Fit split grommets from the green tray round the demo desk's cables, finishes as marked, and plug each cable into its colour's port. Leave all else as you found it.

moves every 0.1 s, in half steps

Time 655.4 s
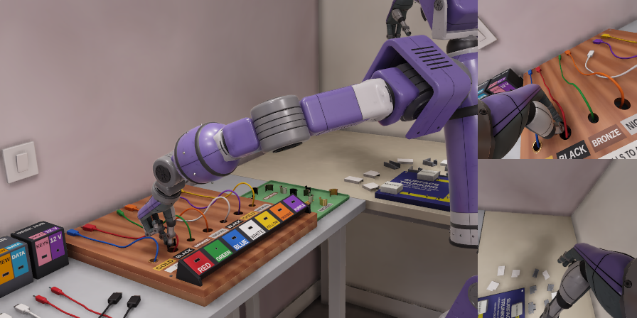C517 R630553733508588453480547586096t515488623i521606624m504606625r487607622e651528670 L447646568519598503581486443000t515461624i517448625m506456567r490458559e512565513

L503504503495500509500
L503504501494500507500
L501504502
hold
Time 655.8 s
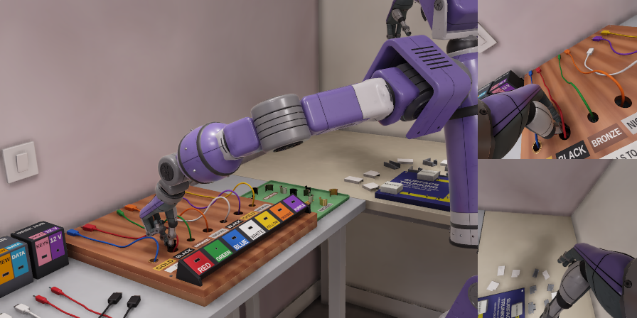C517 R630553733508588453480547586096t515488623i521606624m504606625r487607622e651528670 L447647569515599500582488444000t515461624i517448625m506456567r490458559e512565512

L499502498
L498502496
L497502497
L498502501498500501500
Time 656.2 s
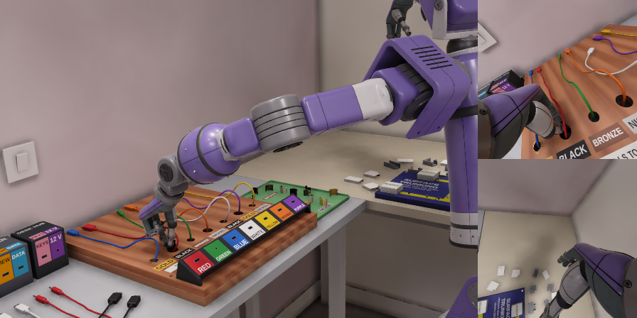C517 R630553733508588453480547586096t515488623i521606624m504606625r487607622e651528670 L447647568515599499582487444000t515461624i517448625m506456567r490458559e512565513

L501502502497500503500
L501502502497500503500
L501502502498500505500
L502504504498500510500
